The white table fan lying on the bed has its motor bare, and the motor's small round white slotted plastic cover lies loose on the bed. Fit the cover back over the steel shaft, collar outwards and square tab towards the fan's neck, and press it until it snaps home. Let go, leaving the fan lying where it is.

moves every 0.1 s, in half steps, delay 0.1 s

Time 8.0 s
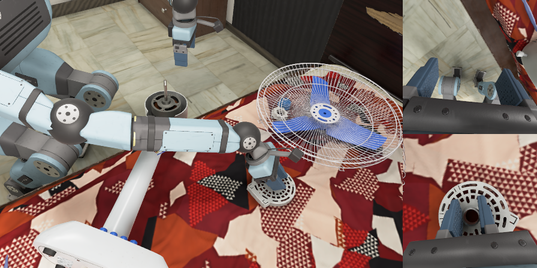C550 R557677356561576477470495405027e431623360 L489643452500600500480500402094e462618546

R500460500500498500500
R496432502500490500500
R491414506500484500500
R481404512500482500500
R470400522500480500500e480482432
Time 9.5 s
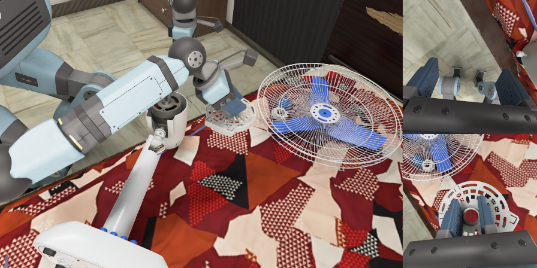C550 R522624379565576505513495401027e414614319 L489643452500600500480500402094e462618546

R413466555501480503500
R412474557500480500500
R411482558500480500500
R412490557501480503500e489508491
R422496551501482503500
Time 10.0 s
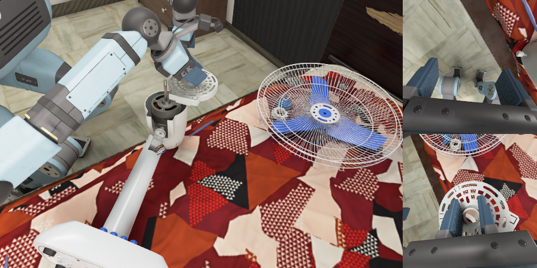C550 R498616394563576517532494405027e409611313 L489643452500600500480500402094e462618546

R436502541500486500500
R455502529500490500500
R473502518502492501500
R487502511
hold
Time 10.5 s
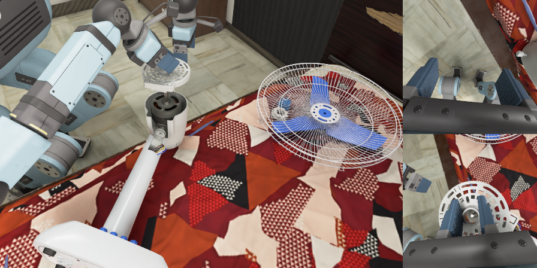C550 R483615404560576524543495410027e407613311 L489643452500600500480500402094e462618546

hold
hold
R499512497
R500528496
R499548495
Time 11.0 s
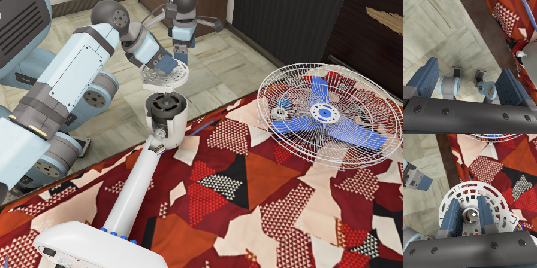C550 R482617404560576525544495410027e406614311 L489643452500600500480500402094e462618546

R499560495498500499500
R498562496
R498558496
R499548497
R499534497
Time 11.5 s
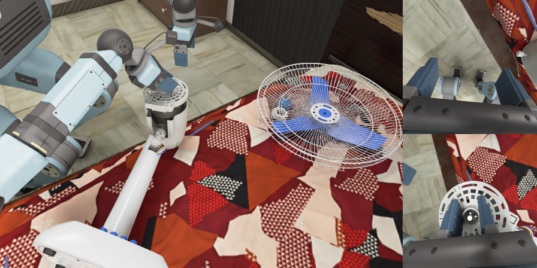C550 R482633402560576524544494410027e402621309 L489643452500600500480500402094e462618546

R499524497
R499518497
R500514500
R500510500
hold
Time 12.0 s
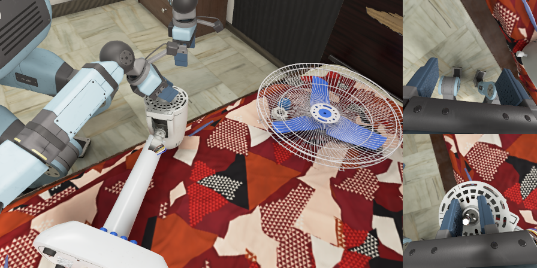C550 R482639402560576524544494410027e400624309 L489643452500600500480500402094e462618546

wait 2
R500506500
R500512500
R499518497
R499526497
R499530497
R501534498
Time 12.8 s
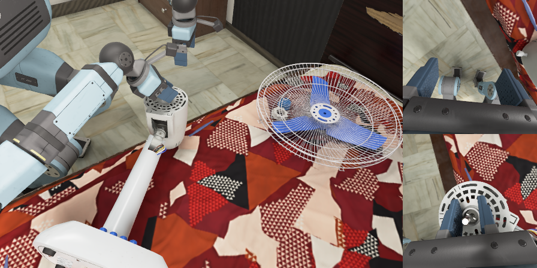C550 R481639402561576525544494410027e400624309 L489643452500600500480500402094e462618546

R502538497
hold
R500540496
hold
hold
R502530497
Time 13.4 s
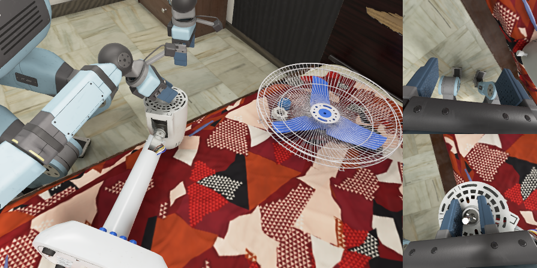C550 R481639402562575525543494410027e399625308 L489643452500600500480500402094e462618546

R501520498500500504500
R500510500499500502500
R500502500500500500500
R500500500
R500498500
hold
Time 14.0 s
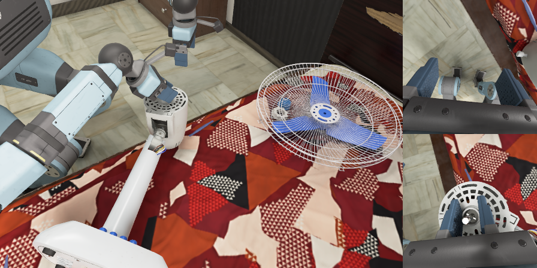C550 R481639402561575525543494410027e399625308 L489643452500600500480500402094e462618546

hold
R499498502500500500516
hold
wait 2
R500492500500500500540
R500480500500500500540e503498502
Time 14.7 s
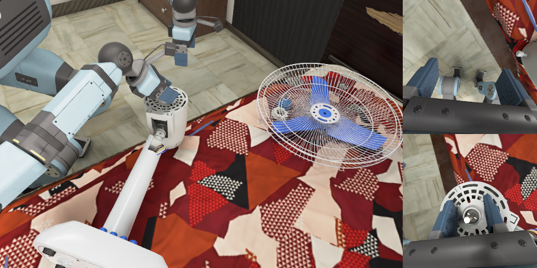C550 R481639402561575525544494410043e400624308 L489643452500600500480500402094e462618546

R501460503500500500530
R501442505
R501428505
R501422505
R502428504
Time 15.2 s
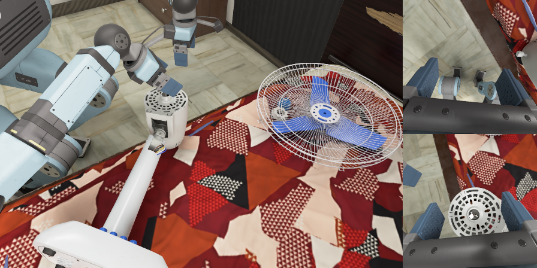C550 R481626403561575525544494410094e403619309 L489643452500600500480500402094e462618546

R502438504
R502454504
R501470503
R502482501
R500494500
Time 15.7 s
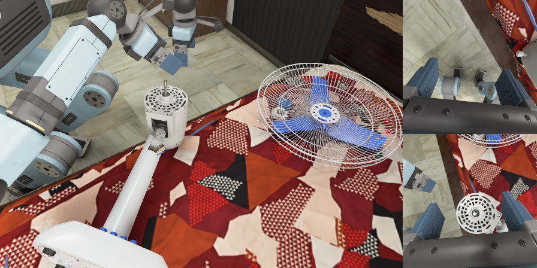C550 R482611404561575525544494410094e407611311 L489643452500600500480500402094e462618546

hold
hold
hold
R500500500
hold
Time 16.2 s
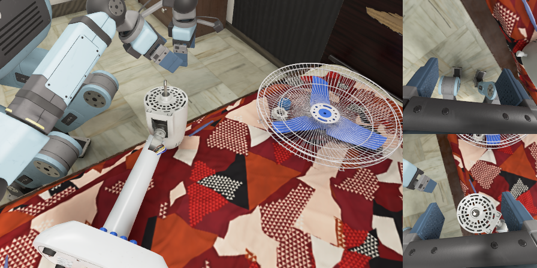C550 R482610404561575525544494410094e407611311 L489643452500600500480500402094e462618546

hold
hold
hold
hold
hold
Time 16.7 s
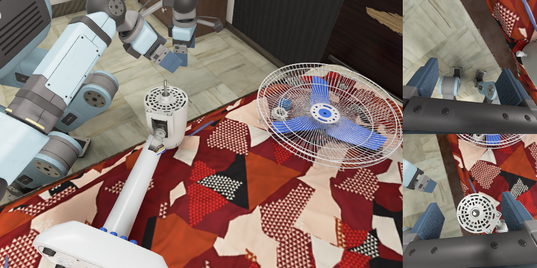C550 R482610404561575525544494410094e407611311 L489643452500600500480500402094e462618546

done
